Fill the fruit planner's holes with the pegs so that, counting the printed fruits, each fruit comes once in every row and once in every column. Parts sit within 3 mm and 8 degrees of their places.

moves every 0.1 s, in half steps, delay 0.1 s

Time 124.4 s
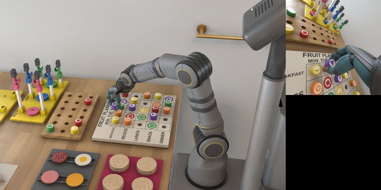C535 R480722559499600501441499581023t513521604i520556606m505557605e547639490

R620514453498502499500
R599528464
R572538474
R541542486
R518538493
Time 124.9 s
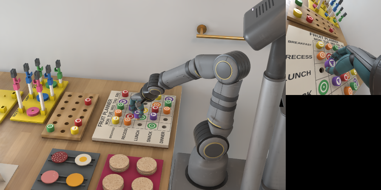C535 R499728551499600500442500581023t513521604i520556606m505557605e569639492

R506526499
R500516500
hold
R499502502
hold
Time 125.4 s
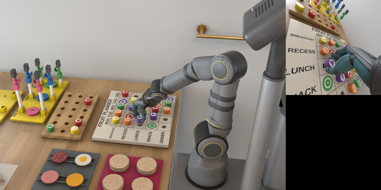C535 R500731551500600500442500581023t513521604i520556606m505557605e566638491

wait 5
R497500500
hold
hold
hold
hold
R499502502
R497506500
R497508498
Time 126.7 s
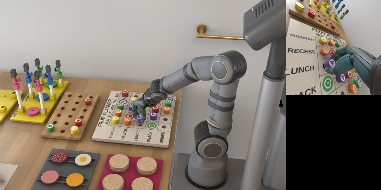C535 R499732551500600500442500581023t513521604i520556606m505557605e565638491

R497512498
R498514499
R499514502
R499514502
R499514502
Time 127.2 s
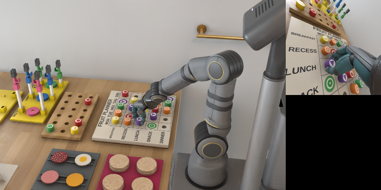C535 R499734551500600500442500581023t513521604i520556606m505557605e562638491

R498514499t501509498i499494498m500497499
R498508499t500501500i500499500m500499500
R500502500t500499500i500501500m500501500
Rt500499500i500502500m500502500
R499500502t500498500i500502500m500502500
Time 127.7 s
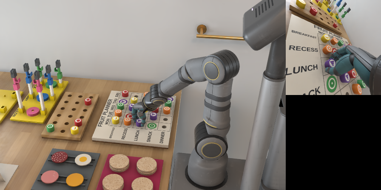C535 R499736551500600500442500581026t512519605i521557606m505558605e561638491

Rt500498500i500503500m500503500
Rt500493500i500508500m500507500
Rt500494500
hold
hold
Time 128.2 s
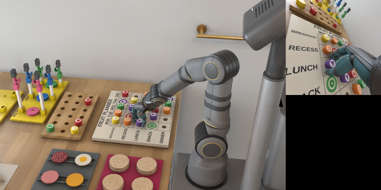C535 R499736551500600500442500581039t512513605i521565606m505565605e561638491

R499482502m501501500
R496464502
R480444513
R462438524
R438450539
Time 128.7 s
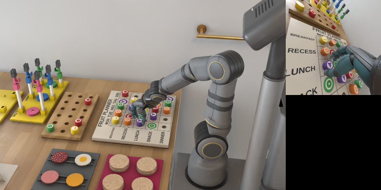C535 R498730552500600500442500581041t512512604i521566606m506566605e565638492

R423468550498498499500
R410480560
R397486571503498500500
R385492577
R379502579
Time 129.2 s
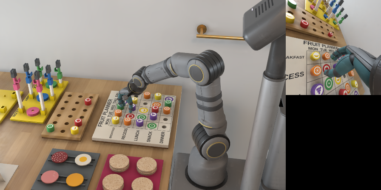C535 R481723563501600500441501581041t512512604i521566606m506566605e539641490

R377506581499498502500
R377506581
R380504580
R383508577500498503500
R396514569
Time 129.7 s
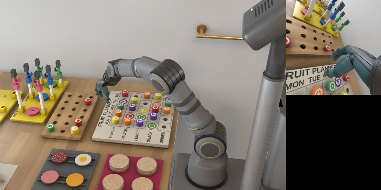C535 R456724579501600500440501580041t512512604i521566606m506566605e517656501

R418524553
R444528538
R472526521
R489518512
hold
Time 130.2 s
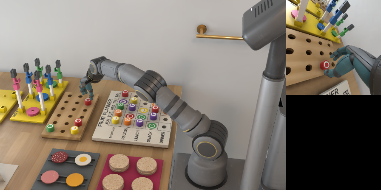C535 R442729588501600500440500580041t512512604i521566606m506566605e509668510

hold
hold
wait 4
R501498498
hold
hold
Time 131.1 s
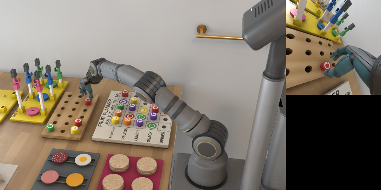C535 R442729588500600500440500580041t512512604i521566606m506566605e509668510

hold
R502512501t501502500i499498500m500499500
R502524501t501503500
R502534501t501508499i499496499m500497499
R500534500t500504500i500496500m500496500
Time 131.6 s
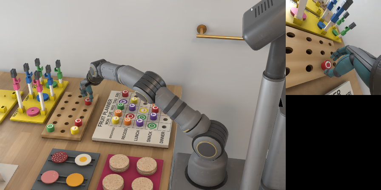C535 R442732588500600500440500580036t513515604i520564605m506565605e509668510

R500526500t500504500i500495500m500496500
R500518500t500503500i500496500m500496501
Rt500503500i500495500m500496500
Rt500503500i500495500m500495500
Rt500499500i501500500m500495500
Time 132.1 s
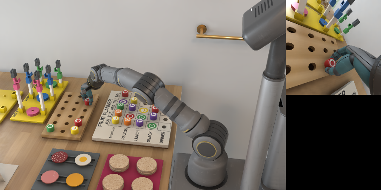C535 R442736588500600500440500580026t513519604i520558606m506558605e508669510

Ri500501500m500495500
R501492498t500504499i500497499m500500499
R501484498t500510498i499494499m500499499
R500466500
R503452500m499497499
R519440502t501509499i499494499m499496499
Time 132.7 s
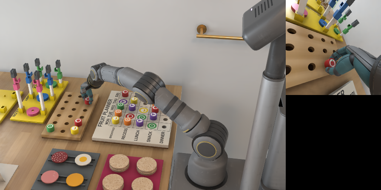C535 R442733588500600500440500580024t512521604i520557605m506558605e509668510

R542438501
R576448499t502510498m500496499
R603466499
R624484498i499493498
R630494500498502499500t501511497m500495498
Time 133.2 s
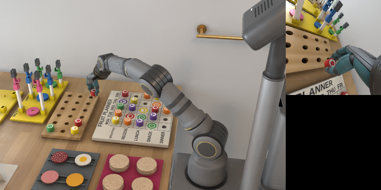C535 R455723588500600500440500580023t513521604i520557606m505557605e518656507

R633498499t501513497i499492498m500494498
R631498498498502499500
R631500498
R631500498
R630504500498502499500
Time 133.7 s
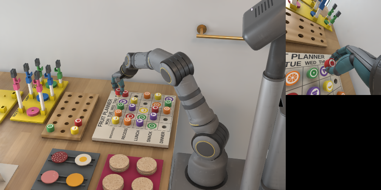C535 R482723588500600500441500580023t513521604i520557605m505557605e535645504

R626510499
R603526499
R576540499
R542544501
R519538502
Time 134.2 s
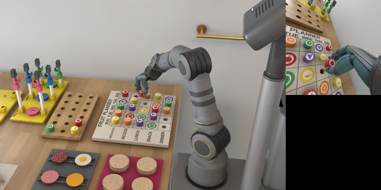C535 R504727588500600500441500581023t513521604i520557605m505557605e544642504

R504526501
R500518500
hold
hold
hold
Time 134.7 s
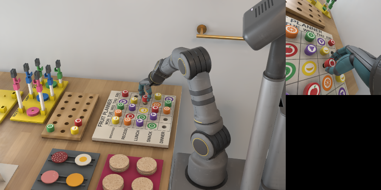C535 R505732588500600499441501581023t513521604i520557605m505557605e543643506

hold
R498500499
R498504499
R498508499
R497512500
R497514500
R497514500
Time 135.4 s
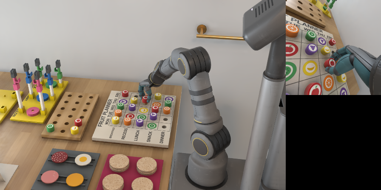C535 R505733588500600499441501581023t513521604i520557605m505557605e543643507

R500516500
R500516500
R500512500t500508498i500495499m500497499
Rt500501500i500499500m500499500
Rt500499500i500501500m500501500
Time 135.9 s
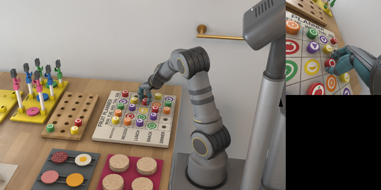C535 R505736588500600499441501581024t513520604i520557606m505557605e543644508

Rt500499500i500502500m500502500
Rt500498500i500502500m500502500
Rt500498500i500503500m500503500
Rt500493500i500507500m500507500
Rt500494500
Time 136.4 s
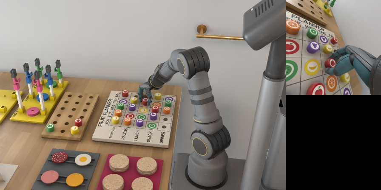C535 R505736588500600499441501581032t513517605i520562606m505561605e543644508

hold
hold
R500480500m500501500
R496462499
R477442490
R456436479
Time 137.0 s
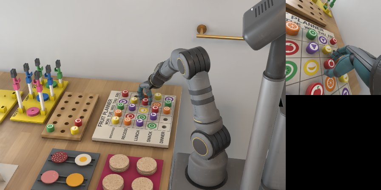C535 R505733588500600499441501581041t512512605i520566606m505566605e543643506

R422446464
R394464451
R376482442
R368494439
R368498436502500501500
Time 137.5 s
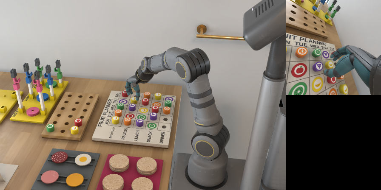C535 R487724579501600499441501581041t512512605i520566606m505566605e538642499

R368500436
R368500436
R367500438500498500500
R367500438
R367500438e425546467
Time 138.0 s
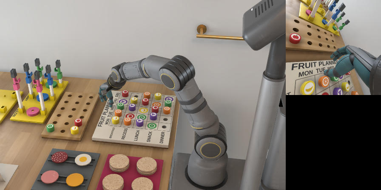C535 R460724566501600500441500581041t512512605i520566606m505566605e525648493

R368500436
R368500436
R369500437
R368500439
R373504440500498503500
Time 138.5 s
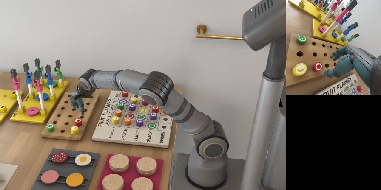C535 R433724553501600500441501580041t512512605i520566606m505566605e510660488

R379508445
R402518454
R428526466
R458528479
R482522491
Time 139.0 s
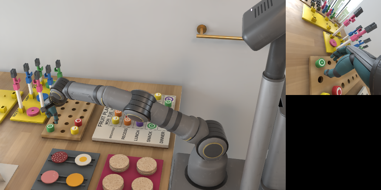C535 R412727543500600500440500580041t512512605i520566606m505566605e500675490

hold
hold
hold
hold
R500510500t500502500i500498500
R500522500t501507499i499496499m500497499
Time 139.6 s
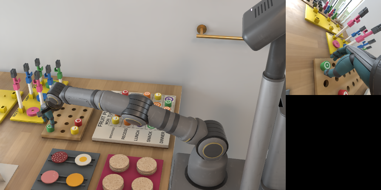C535 R410730542500600500440500580041t512512605i520566606m505566605e499676490

R500532500t500502500i500498500m500499500
R502534501t500506500i500497500m500497500
R502528501t500501500m500499501
R502518501t500504500i500495500m500496500
Rt500504500i500494500m500495500
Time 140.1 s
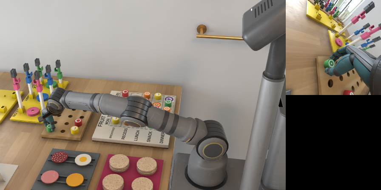C535 R410736542500600500440500580031t513518604i520561605m505563605e498677489

Ri500494500m500495500
Rt500501500i500494500m500495500
Rt500499500i500500499m500495500
R500492500m500495500
R500484500t500504499i499496499m500500499
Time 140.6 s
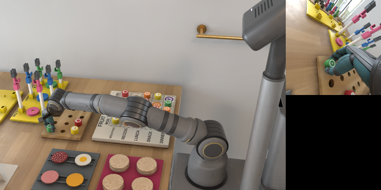C535 R410736542500600500440500580026t513518605i520557605m505556606e498678489

R500466500t501510498i499493499m500499499
R503454502m500498499
R519440514t501510498m500496499
R538436529t501510498i499494499
R569448549t501511498i499493499
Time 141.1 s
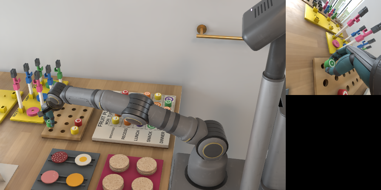C535 R413727544500600500440500580024t513520604i520556605m505556605e501673489

R594466565
R610484577i499493498
R616494582t501512497m500496498
R616498582500502497500t501514497i499492498m500495498
R616500582
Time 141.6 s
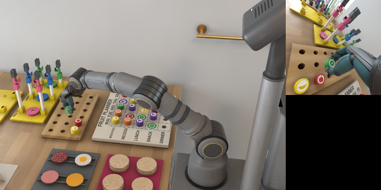C535 R433722559499600500440500580023t513520604i520556606m505556605e511658492

R616500582
R616500582i499491498
R616498582500502500500
R616498582
R616498582
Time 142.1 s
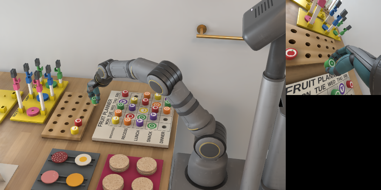C535 R457722576500600500441500581023t512520604i521555606m505556605e522650499

R616500582
R616500582
R615500581
R615504581
R610508577500502500500
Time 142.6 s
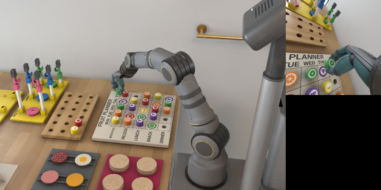C535 R481723593500600500441500581023t512520604i521555606m505556605e532648508

R591524565
R569540549
R538544529
R519540512t503514497i498491497
R505526504
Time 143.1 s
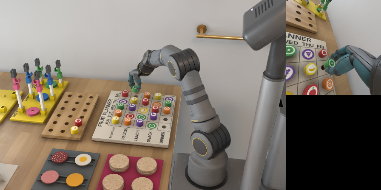C535 R495729602500600500442500581023t512520605i521555606m505556605e536650516

R500516500
hold
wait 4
R498500499
R496502499
R496506499
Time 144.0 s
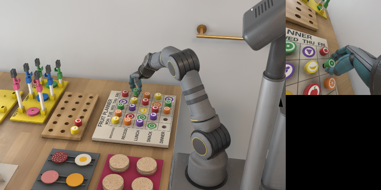C535 R495732602500600500442500581023t513520605i520556606m505556605e536650517

R496510499
R498512499
R498514499m500496499
R498516499e492504501
R500516500
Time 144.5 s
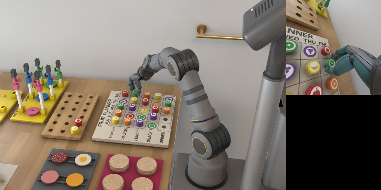C535 R494734602500600500442500581023t513520605i520556606m506556605e536651517

R500514500t501511498i499493498m500497499
Rt500504500i500498500m500499500
Rt500499500i500501500m500501500
Rt500499500i500501500m500501500
Rt500498500i500502500m500502500
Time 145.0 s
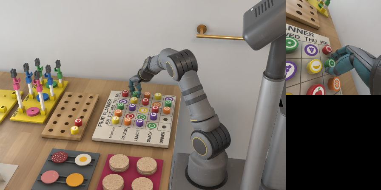C535 R494736602500600500442500581026t513518605i520557606m506557605e535651518

Rt500498500i500502500m500503500
Rt500495500i500507500m500506500
Rt500494500i500508500m500507500
Rt500496499
hold
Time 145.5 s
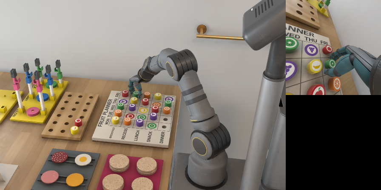C535 R494736602500600500442500581039t513513605i520565606m506565605e535651518

hold
R500482500
R497464498500498500500
R487446490500488500500
R476442479500474500500
R462450467500462500500
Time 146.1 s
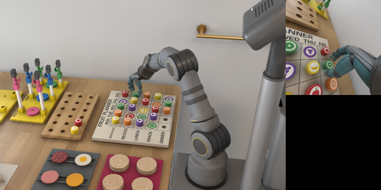C535 R493730601500600500439500579041t513512604i520566606m506566605e536650515

R450464457500456500500
R441478449500454500500i500500499
R436490445500452500500
R436496445500452500500
R436498445500452500500
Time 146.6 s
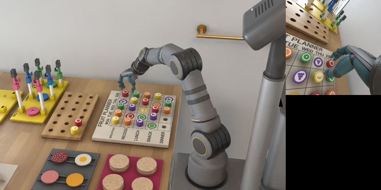C535 R483724592500600500418500557040t513512604i520566605m506566605e538648514

R436500445500452500500
R435500444500452500500
R435500444498452499500
R436500445498452499500
R436500445497452500500
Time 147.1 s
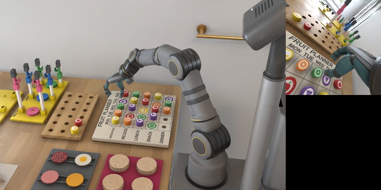C535 R470724581500600500403500526041t513512604i520566605m506566605e535650515

R436500445499452502500
R436500445499452502500
R436500445500452500500
R436500445500452500500
R436500445500452500500
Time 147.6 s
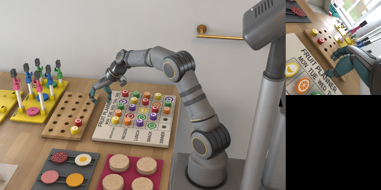C535 R457724569500600500400500491041t513512604i520566605m506566605e531654518

R437500443500452500500
R437500443500452500500
R436504445500452500500
R438508446499454502500
R446518452499456502500
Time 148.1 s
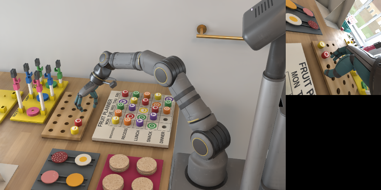C535 R444724557500600500409501458041t513512604i520566605m506566605e522662521

R456526462499462502500
R472526477500474500500
R486522489
hold
hold
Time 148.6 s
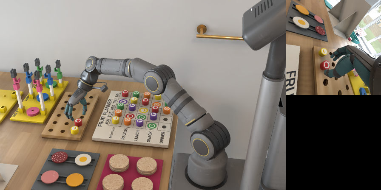C535 R437729551500600500420500440041t513512604i520566605m506566605e517669523

hold
R500500500
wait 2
R500512500t500502500i499499500m500499500
R500522500t500506500i499497500m500497499
R500534500t500502500i500499500m500499500
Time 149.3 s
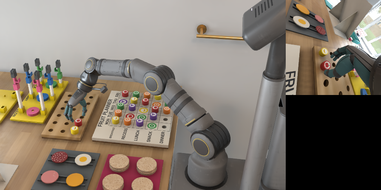C535 R437730551500600500420500440039t513513604i520566605m506565605e517669523

R500534500t500505500i500497500m500497500
R501528498t500501500i500499500m500499500
R500516500t500504500i500496500m500495500
R500508500i500496500m500495500
Rt500503500i500496500
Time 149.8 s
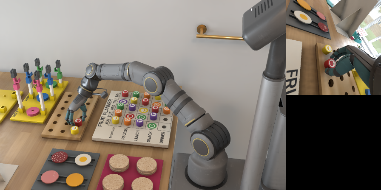C535 R437736551500600500420500440030t513518604i520562605m506561605e517671524

Rt500503500i500496500m500495500
R500498500i500496500m499500500
R500492500t500498500i500496500m500501500
R500482500t500503500i500499500m500498500
R500468500t501509498i500498499m500495498
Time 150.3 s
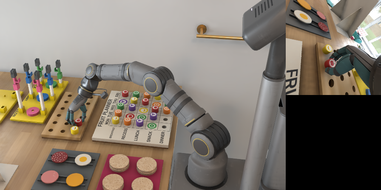C535 R437735551500600500420500440026t513518604i520557605m505558605e517670524

R503454500t501511498m500495498
R518442499t501508499m500496499
R544436498t500508498i499497499
R578448496i499496499
R608464496t500509498i499495499m500494498
